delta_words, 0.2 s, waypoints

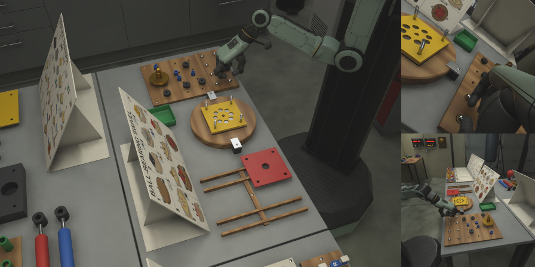R 95 1043 1219, 0 100 -1, -95 0 -31, 10, tips 23 36 129, 24 77 131, 8 53 90, -13 48 80. Base. Camera 1071, -1 75 66, 100 2 0

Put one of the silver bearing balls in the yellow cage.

R down 1 tipaway 0 open 1t500500500i500500500m500500499r500500500 B500500500
